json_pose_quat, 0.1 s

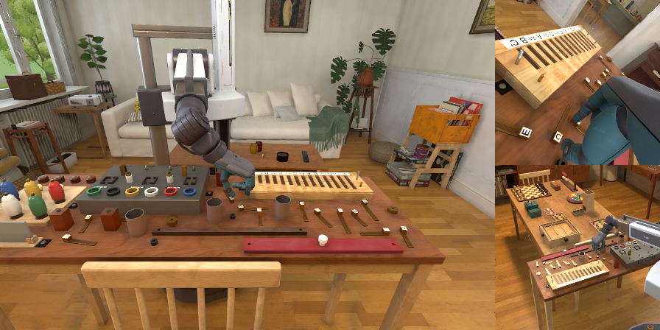R 615 34 64, 1 3 -100, 17 98 3, 11, tips 15 26 121, 15 69 123, 6 36 87, -8 31 78, -18 32 70. Base. Camera 1156 -145 426, -84 31 -44, 34 94 2
{"arm": {"position": [0.615, 0.034, 0.064], "rotation": [0.002, 0.088, 0.996, 0.015], "gripper": 0.011, "thumb": [0.015, 0.026, 0.121], "index": [0.015, 0.069, 0.123], "middle": [0.006, 0.036, 0.087], "ring": [-0.008, 0.031, 0.078], "little": [-0.018, 0.032, 0.070]}, "base": [0.000, 0.000, 0.000]}

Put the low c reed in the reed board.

{"arm": {"position": [0.616, 0.035, 0.054], "gripper": 0.012, "thumb": [0.015, 0.027, 0.122], "little": [-0.018, 0.033, 0.071]}}
